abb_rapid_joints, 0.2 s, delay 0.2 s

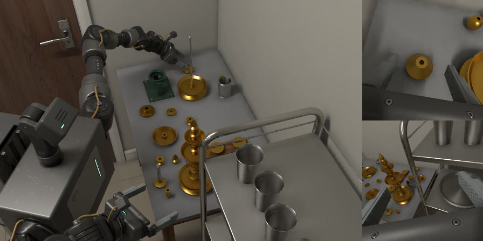R joints 115 47 -50 144 -64 1 -31, 392 -89 1209, 51 79 -35, 85 -53 5, 110. L joints 75 117 -110 72 -11 24 -90, 202 901 822, 66 30 -69, 41 -91 0, 76. Torso joints 605. Base. Camera 626 -594 2112, -20 64 -74, 97 24 -5
T_ROB_R: MoveAbsJ [114.8,47.3,-50.0,143.9,-64.0,0.7,-31.4], vmax, fine, tool0;
T_ROB_R: g_MoveTo 110.0;
T_ROB_L: MoveAbsJ [74.5,117.4,-109.6,72.4,-11.0,23.7,-90.0], vmax, fine, tool0;
T_ROB_L: g_MoveTo 76.2;
Set_torso [604.6];
Set_base [0.0,0.0,0.0];

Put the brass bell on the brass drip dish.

T_ROB_R: MoveAbsJ [114.8,47.2,-50.1,143.8,-64.1,0.7,-31.4], vmax, fine, tool0;
T_ROB_L: MoveAbsJ [78.2,114.7,-115.3,69.4,-8.6,23.7,-89.7], vmax, fine, tool0;
Set_base [0.1,0.0,0.0];
